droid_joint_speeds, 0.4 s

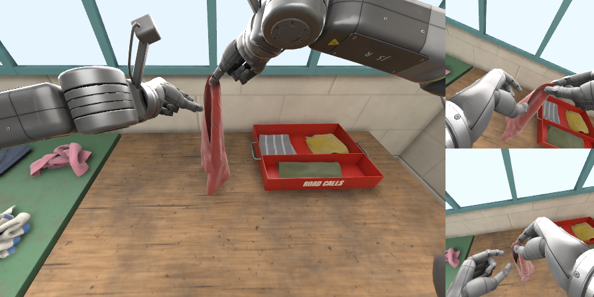R joints 119 41 -84 112 -106 78 -59, 501 -69 1221, 29 61 -74, 86 -50 -7, 0, tips 14 40 124, 16 54 126, 7 45 63, -10 43 56, -22 42 51. L joints 104 35 -82 121 48 -71 138, 492 -15 1171, 33 -75 -57, -91 -41 0, 17, tips 15 -24 125, 15 -69 125, 6 -43 75, -10 -41 66, -22 -39 59. Torso joints 288. Base. Head -10 40. Camera 98 -15 1385, 72 -13 -68, -17 -99 1

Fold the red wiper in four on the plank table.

[0.00, 0.00, 0.00, 0.00, 0.00, 0.00, 0.00, 1.00, 0.000, 0.000, 0.000, 0.000, 0.000, 0.000, 0.000, 0.000, 0.000, 0.000, 0.000, 0.000, 0.000, 0.000, 0.000, 0.00, 0.00, 0.00, 0.00, 0.00, 0.00, 0.00, 0.82, 0.000, 0.000, 0.000, 0.000, 0.000, 0.000, 0.000, 0.000, 0.000, 0.000, 0.000, 0.000, 0.000, 0.000, 0.000, 0.000, 0.000, 0.000, 0.000, 0.00, 0.00]
